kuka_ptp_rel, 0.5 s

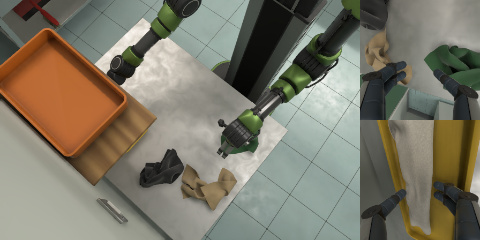R joints 14 12 48 109 -14 64, 628 -320 856, 44 0 -90, -90 0 -44, 55, tips 0 -37 146, 12 36 146, -12 36 147. L joints -6 -5 92 3 -111 7, 418 181 917, 27 0 -96, -96 0 -27, 55, tips 0 37 146, 12 -36 147, -12 -36 147. Torso joints 842. Base. Camera 729 210 2141, -21 -19 -96, -66 75 0

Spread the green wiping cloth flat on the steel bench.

R: PTP_REL {A1 0.04, A2 -0.80, A3 1.27, A4 -1.87, A5 0.12, A6 1.91}
R: GRIP(55.8)
L: GRIP(55.5)
